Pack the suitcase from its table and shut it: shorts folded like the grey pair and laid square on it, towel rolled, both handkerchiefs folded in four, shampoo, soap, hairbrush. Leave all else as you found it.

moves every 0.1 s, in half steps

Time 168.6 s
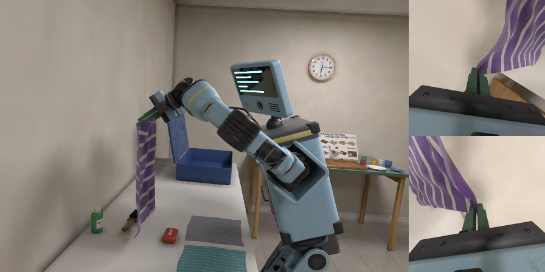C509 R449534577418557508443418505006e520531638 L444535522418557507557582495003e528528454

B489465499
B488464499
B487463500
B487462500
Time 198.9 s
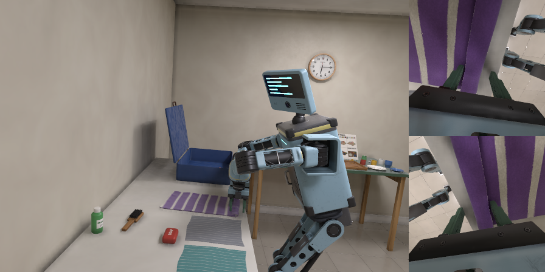C509 R563665668500600500401500517060e579599743 L557665631500600500598500483059e553578560

R468500500 L468500500 B484498500
R470500502 L470500502 B484499500
R471498500 L471500500 B485499500
R472500498 L474500499 B486499500
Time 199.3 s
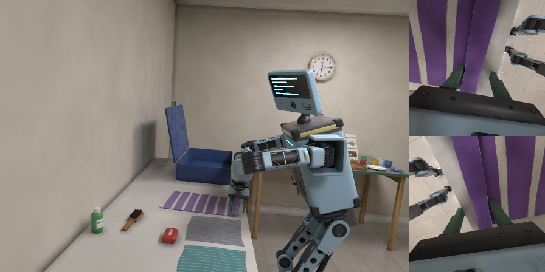C509 R563664668500600500401500517060e585598741 L557665631500600500598500483059e560578561

R473500501 L474500499 B487499500
R476500503 L476500500 B488499500
R478500500 L478500500 B489499500
R481500499 L483500501e498494506 B491500500
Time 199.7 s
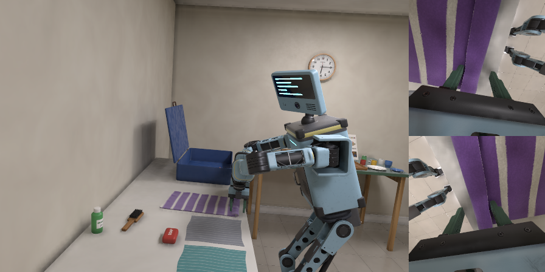C509 R564664668500600500401500517060e590597740 L558665631500600500599500483059e565578561

R483500501 L486500500 B492500500
R486500500 L486500500 B493499500
R490502501 L490502501 B495499500
R494500501 L494500501 B497500500
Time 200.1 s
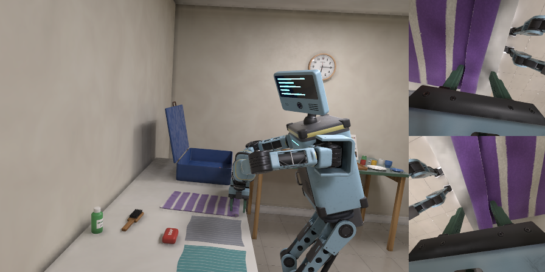C509 R564664669500600500401500517060e592597739 L558665631500600500598500483059e568577562

hold
hold
hold
L499500502
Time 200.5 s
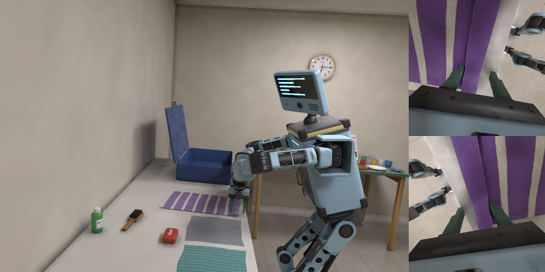C509 R563664668500600500401500517060e592597739 L557665631500600500598500483059e568577561

R500500500
hold
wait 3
R500502500 L500502500
R500506500 L500506500
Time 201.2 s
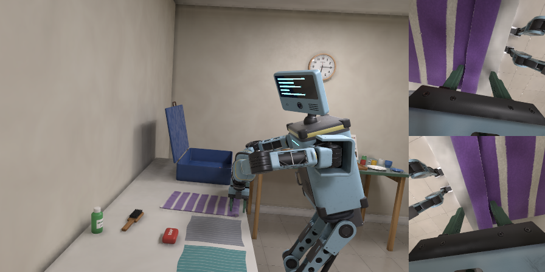C509 R563664668500600500401500517060e592597739 L557665631500600500598500483059e568577562

R500506500 L498508499
R497506501500502500500 L497506501
hold
R500504500
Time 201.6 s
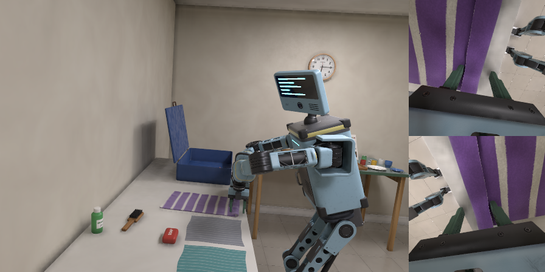C509 R563665668500600500402500518060e592597739 L557666631500600500598500483059e568578562

hold
hold
R504504501 L506504499
R510504499498498499500 L513504499
R516504498498494499500 L521502497501496498500
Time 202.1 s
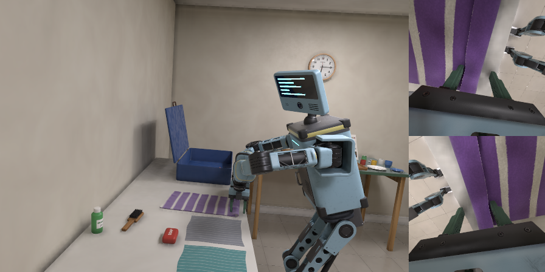C509 R564665668499600500402499518060e593597739 L558666631499600500599501483060e568578562

R521504497501494498500 L527502496
R524504497501494498500 L528504495498496499500
R524504497499494497500 L528504495498494499500
R523504498499496497500 L529502496498494499500
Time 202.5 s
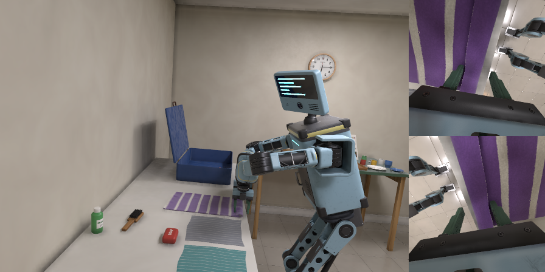C509 R568665668499600500401499513060e593598740 L563666630499600500599501487060e569578560

R523504498501496498500 L531502494499494497500
R523504498501494498500 L529502496501494498500
R523504498499494497500 L528502495
R518504498499496497500 L524504497498496499500
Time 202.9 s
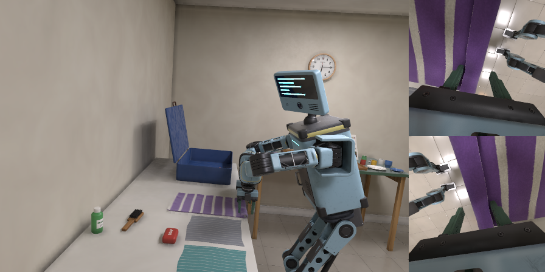C509 R572665667499600500400499509060e594598740 L570666629499600501600501490060e569579559

R513504499 L517504497
R510504499501498498500
L506502499
hold
